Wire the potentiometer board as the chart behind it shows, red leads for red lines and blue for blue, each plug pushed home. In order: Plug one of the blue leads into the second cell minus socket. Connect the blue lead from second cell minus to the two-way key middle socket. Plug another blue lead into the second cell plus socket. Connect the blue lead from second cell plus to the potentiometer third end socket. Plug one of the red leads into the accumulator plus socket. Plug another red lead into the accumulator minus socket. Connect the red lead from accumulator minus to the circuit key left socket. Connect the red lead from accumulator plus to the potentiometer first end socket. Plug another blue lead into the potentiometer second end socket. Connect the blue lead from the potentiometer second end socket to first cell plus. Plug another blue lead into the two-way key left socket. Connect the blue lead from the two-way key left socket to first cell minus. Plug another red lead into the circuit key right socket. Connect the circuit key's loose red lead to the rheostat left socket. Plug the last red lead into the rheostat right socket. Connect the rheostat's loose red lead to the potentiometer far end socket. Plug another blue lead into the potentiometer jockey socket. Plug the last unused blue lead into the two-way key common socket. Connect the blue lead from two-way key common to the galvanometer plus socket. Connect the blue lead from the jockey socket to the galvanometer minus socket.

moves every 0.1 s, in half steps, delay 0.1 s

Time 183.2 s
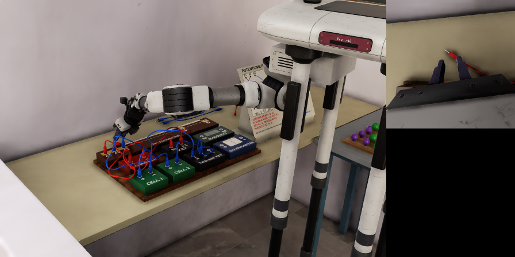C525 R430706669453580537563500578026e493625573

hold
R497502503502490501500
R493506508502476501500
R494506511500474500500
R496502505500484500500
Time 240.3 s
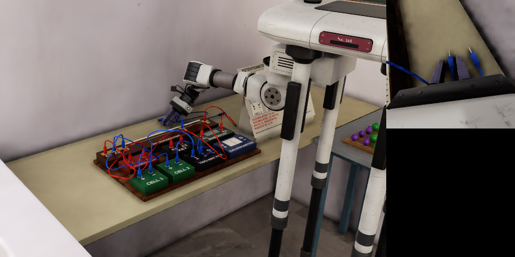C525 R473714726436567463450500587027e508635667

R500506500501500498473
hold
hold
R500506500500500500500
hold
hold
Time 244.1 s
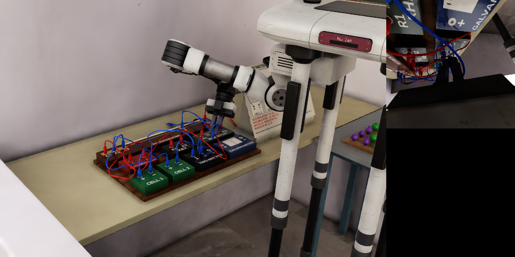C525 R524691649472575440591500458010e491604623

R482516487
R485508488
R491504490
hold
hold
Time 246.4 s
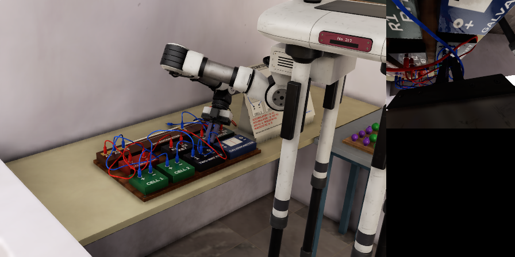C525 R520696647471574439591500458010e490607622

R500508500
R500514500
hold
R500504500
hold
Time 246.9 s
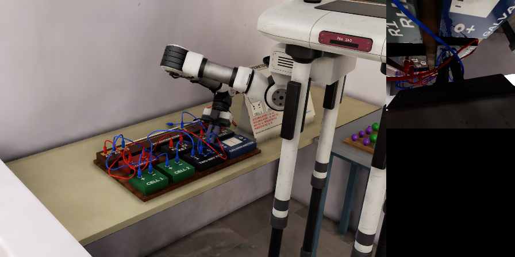C525 R520698647471573438591500458010e490609623

hold
R502512501
R502520501
R502526501
R502528501
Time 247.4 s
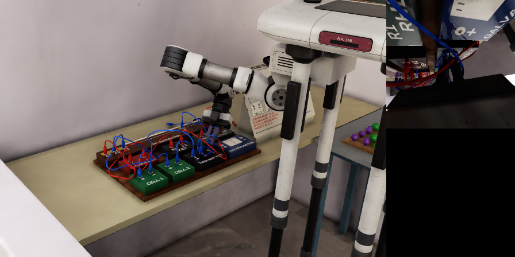C525 R520700647471573438591500458010e489610624

R502524501
hold
R502514501503500497500
hold
R500512500
R500506500
R501498503503500497513
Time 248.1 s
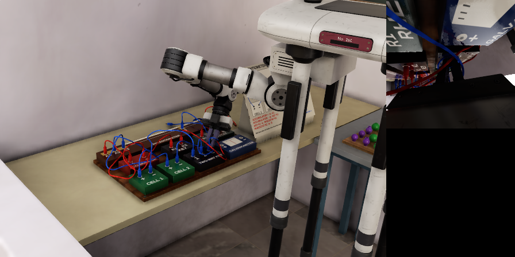C525 R520702647470572437590501457010e489612626

hold
R501496503
hold
R501496503503500499500
R509478521511500493500
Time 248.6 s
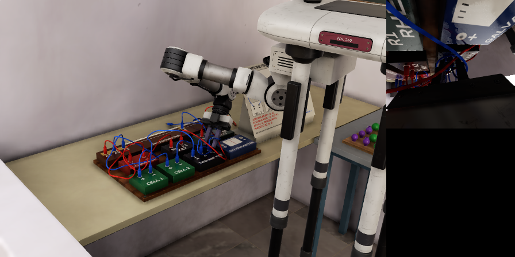C525 R521702647471573438590500457023e489611625

R519452539521500489500
R524426550524500488500
R519410552523498490500
R502404552523486490500e508458450
R485404552526474488500
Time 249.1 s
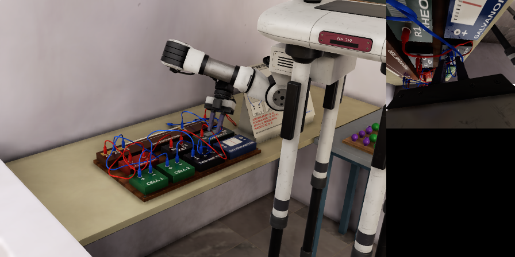C525 R524690656476583450590500457023e491602618

R467412558532464489500
R456424571536458490500
R446442582537456493500
R438456592536456494500
R434474597537458499500
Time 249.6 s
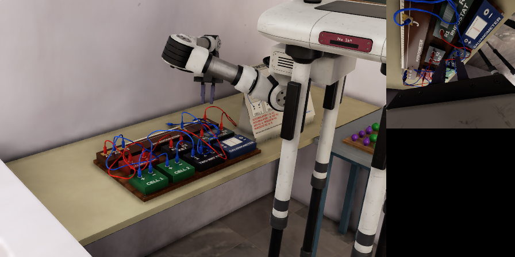C525 R516666674497597475599500488023e492596604

R430490600536460501500
R428508601535460505500
R428526599536460507500
R432544596534460511500
R435558589534460513500
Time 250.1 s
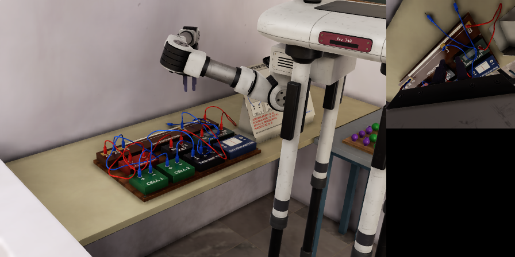C525 R500664697500600503598499521023e490601606

R442574579535458515500
R449588568535456520500e489546517
R459598553534456523500e490552522
R471602538532458523540
R486588520522472517540
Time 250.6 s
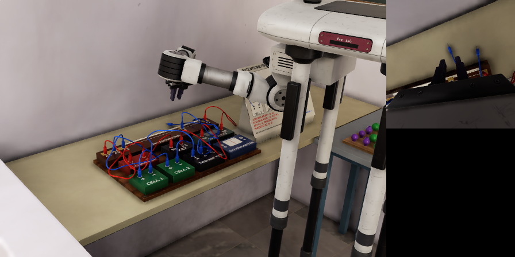C525 R484684719476592532581500559023e488612613

R495564509510488508540
R501534503503498503540
R500514500502500501534
R501504498500500500500
hold
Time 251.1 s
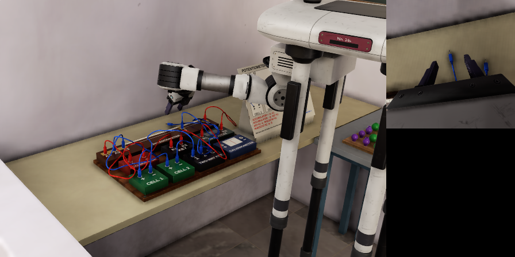C525 R482698722465586538573499568070e487621616

R500500500
hold
hold
R494510504502498501460
R489520507503498503460
R486526508503498503460
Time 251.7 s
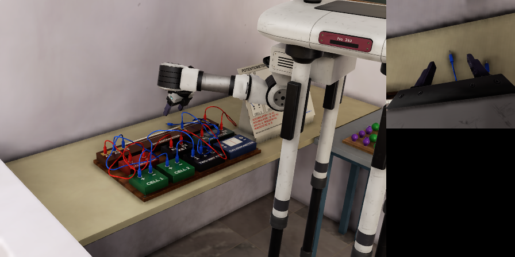C525 R481699723465585538572499569075e487621616

R489526507503498503500
R492538505503498503462
R494548504503498503500
R495550502e498526510
R497544501
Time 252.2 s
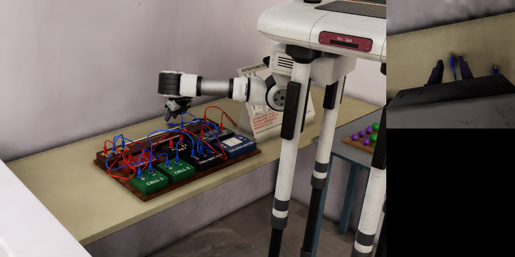C525 R478709724461583539571500570035e486628618

R500532500
R500518500
R500506500
R500502500
hold
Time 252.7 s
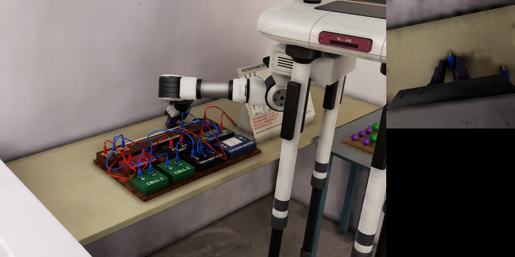C525 R478715724461583539571500570026e487632619

R500500500500498500474
hold
R500500500500500500500
hold
hold
hold
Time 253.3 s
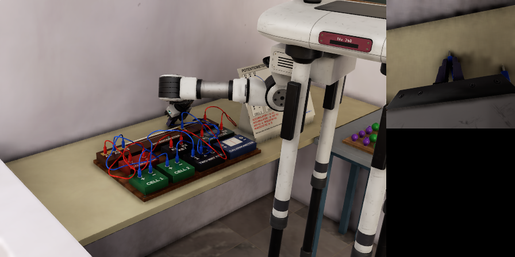C525 R478715724461583539571500571010e487632619

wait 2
R506470500
R515438501498500499500
R524414498494502493500
R534408489486506486500
R545408478479508481500
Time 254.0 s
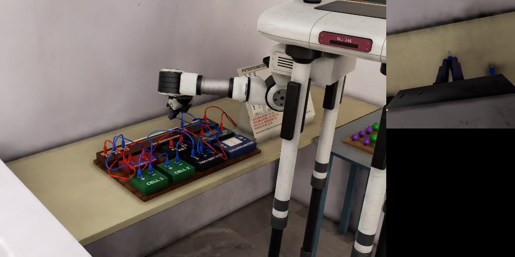C525 R481704724463585538571500570010e487625618

R552414468474508477500
R561420457471508474500
R565426447471510474500
R568436438472510477500
R571446431472508477500
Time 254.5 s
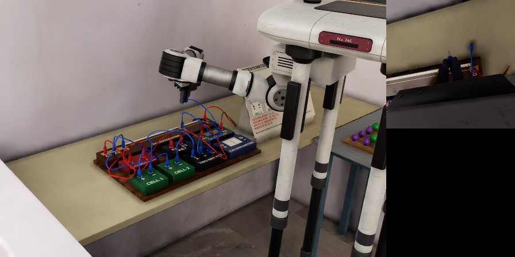C525 R495682715483596520576500565010e488609616

R573454425472508477500
R573462421472508479500
R574470417472508479500
R574478412470508478500
R573488410468508477500
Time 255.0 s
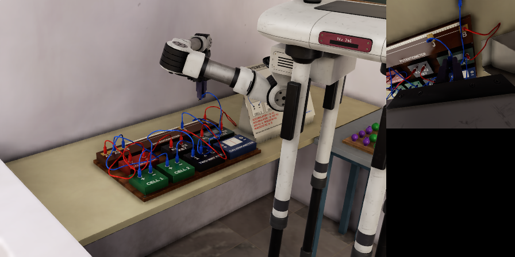C525 R512671697501600499580500560010e490602610

R571496407465508478500
R566506405464510478500
R562516404460510474500
R552532408454512470500
R539544420449512470500
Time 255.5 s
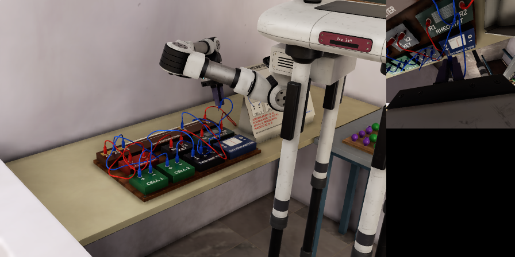C525 R533670671521592466585501552010e490603607

R522544448461510479500
R508542473480506490500
R502552488
R501562496498500499500
R500544500
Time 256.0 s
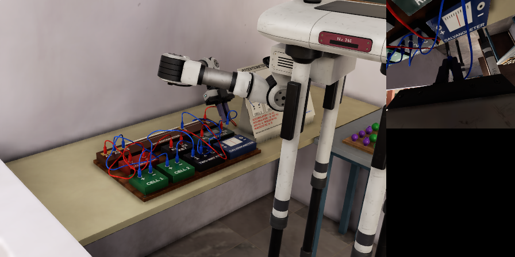C525 R538682658531575441589500546010e487613613

hold
hold
hold
hold
hold
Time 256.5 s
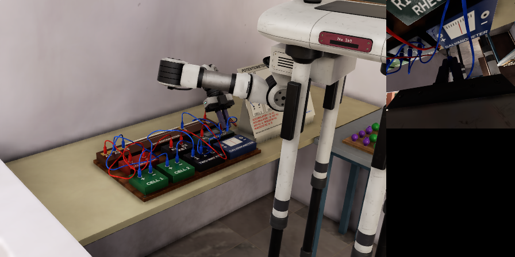C525 R538687658531574441589500546010e487616614

hold
R492514499
R485530499501500498500
R479536499
R479532499
